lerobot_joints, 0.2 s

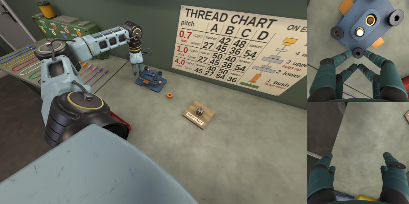R joints 168 50 -147 117 -48 85 172, 376 -249 269, -1 0 -100, 66 75 -1, 112, tips 19 -66 131, 19 66 131, -19 66 131, -19 -66 131. L joints 49 87 -49 90 -92 91 -115, 415 522 88, -1 0 -100, -46 -89 0, 24, tips 19 20 131, 19 -20 131, -19 -8 131, -19 8 131. Torso joints 689. Base. Head 47 52. Camera 103 55 522, 42 44 -79, 73 -68 0
{"right_j1.pos": 167.9, "right_j2.pos": 49.7, "right_j3.pos": -147.3, "right_j4.pos": 117.1, "right_j5.pos": -47.7, "right_j6.pos": 85.4, "right_j7.pos": 172.4, "right_grip.pos": 100, "right_thumb_x.pos": 18.6, "right_thumb_y.pos": -65.9, "right_thumb_z.pos": 131.1, "right_index_x.pos": 18.6, "right_index_y.pos": 65.7, "right_index_z.pos": 131.2, "right_middle_x.pos": -18.6, "right_middle_y.pos": 65.7, "right_middle_z.pos": 131.2, "right_ring_x.pos": -18.6, "right_ring_y.pos": -65.7, "right_ring_z.pos": 131.2, "left_j1.pos": 49.3, "left_j2.pos": 86.9, "left_j3.pos": -48.8, "left_j4.pos": 90.5, "left_j5.pos": -92.1, "left_j6.pos": 90.7, "left_j7.pos": -114.8, "left_grip.pos": 21, "left_thumb_x.pos": 18.9, "left_thumb_y.pos": 19.9, "left_thumb_z.pos": 131.5, "left_index_x.pos": 18.6, "left_index_y.pos": -20.0, "left_index_z.pos": 131.4, "left_middle_x.pos": -18.6, "left_middle_y.pos": -7.7, "left_middle_z.pos": 131.1, "left_ring_x.pos": -18.6, "left_ring_y.pos": 7.8, "left_ring_z.pos": 131.3, "t1.pos": 689.3, "forward.pos": 0.0, "left.pos": 0.0, "turn_left.pos": 0.0, "pan.pos": 46.8, "tilt.pos": 52.5}

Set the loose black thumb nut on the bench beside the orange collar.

{"right_j1.pos": 167.9, "right_j2.pos": 49.7, "right_j3.pos": -147.3, "right_j4.pos": 117.0, "right_j5.pos": -47.7, "right_j6.pos": 85.4, "right_j7.pos": 172.4, "right_grip.pos": 100, "right_thumb_x.pos": 18.6, "right_thumb_y.pos": -65.8, "right_thumb_z.pos": 131.2, "right_index_x.pos": 18.6, "right_index_y.pos": 65.7, "right_index_z.pos": 131.2, "right_middle_x.pos": -18.6, "right_middle_y.pos": 65.7, "right_middle_z.pos": 131.2, "right_ring_x.pos": -18.6, "right_ring_y.pos": -65.7, "right_ring_z.pos": 131.2, "left_j1.pos": 49.3, "left_j2.pos": 86.8, "left_j3.pos": -48.8, "left_j4.pos": 90.4, "left_j5.pos": -92.1, "left_j6.pos": 90.8, "left_j7.pos": -114.8, "left_grip.pos": 7, "left_thumb_x.pos": 18.9, "left_thumb_y.pos": 13.9, "left_thumb_z.pos": 129.5, "left_index_x.pos": 18.6, "left_index_y.pos": -12.0, "left_index_z.pos": 128.4, "left_middle_x.pos": -18.6, "left_middle_y.pos": -2.7, "left_middle_z.pos": 128.1, "left_ring_x.pos": -18.6, "left_ring_y.pos": 1.8, "left_ring_z.pos": 128.3, "t1.pos": 689.2, "forward.pos": 0.0, "left.pos": 0.0, "turn_left.pos": 0.0, "pan.pos": 46.8, "tilt.pos": 52.5}
